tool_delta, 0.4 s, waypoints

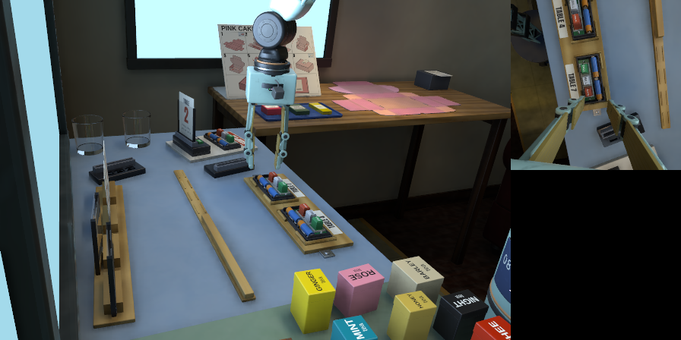R 56 463 1113, 0 100 0, -100 0 -8, 59. Base. Camera 1402, 3 41 91, 100 -7 0

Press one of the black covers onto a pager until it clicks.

R445556500499500577519 B500501500
